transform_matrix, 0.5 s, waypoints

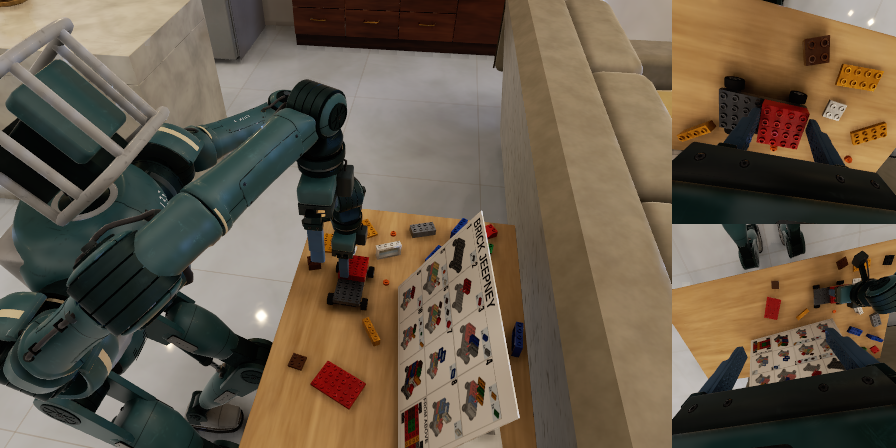R 416 15 402, 0 0 -100, 0 100 0, 110. L 416 239 63, 0 0 -100, 6 100 0, 65. Base. Camera 531 -503 929, -13 70 -70, 99 15 -3
right matrix: -1.000 0.000 0.000 0.416 0.000 1.000 0.000 0.015 0.000 0.000 -1.000 0.402; gripper: 0.110
left matrix: -0.998 0.063 0.002 0.416 0.063 0.998 0.000 0.239 -0.002 0.000 -1.000 0.063; gripper: 0.065
base: 0.000 0.000 0.000

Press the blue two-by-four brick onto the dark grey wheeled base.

right matrix: -1.000 0.000 0.001 0.416 0.000 1.000 0.000 0.015 -0.001 0.000 -1.000 0.402
left matrix: -0.998 0.063 0.002 0.416 0.063 0.998 0.000 0.239 -0.002 0.000 -1.000 0.093
